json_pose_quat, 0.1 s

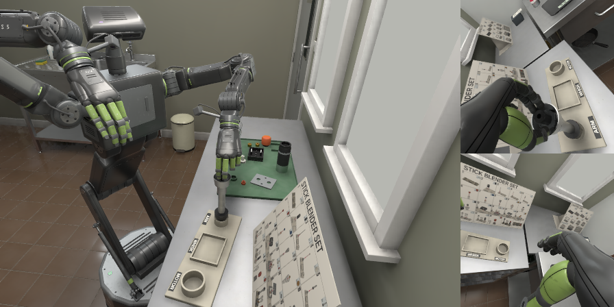R 392 -244 443, 0 0 -100, 100 0 0, 96, tips 15 -12 123, 21 106 124, 4 106 125, -13 107 122, -28 104 102. L 497 32 231, 0 0 -100, -61 79 0, 28, tips 15 -25 124, 24 -69 125, 6 -68 125, -10 -40 66, -21 -39 60. Base. Camera 953 -516 721, -53 68 -51, 78 63 3
{"right": {"position": [0.392, -0.244, 0.443], "rotation": [0.001, -0.707, -0.707, 0.000], "gripper": 0.096, "thumb": [0.015, -0.012, 0.123], "index": [0.021, 0.106, 0.124], "middle": [0.004, 0.106, 0.125], "ring": [-0.013, 0.107, 0.122], "little": [-0.028, 0.104, 0.102]}, "left": {"position": [0.497, 0.032, 0.231], "rotation": [0.002, 0.321, -0.947, -0.002], "gripper": 0.028, "thumb": [0.015, -0.025, 0.124], "index": [0.024, -0.069, 0.125], "middle": [0.006, -0.068, 0.125], "ring": [-0.010, -0.040, 0.066], "little": [-0.021, -0.039, 0.060]}, "base": [0.000, 0.000, 0.000]}

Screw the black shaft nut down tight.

{"left": {"position": [0.496, 0.032, 0.231], "rotation": [0.002, 0.469, -0.883, -0.002], "gripper": 0.029}}
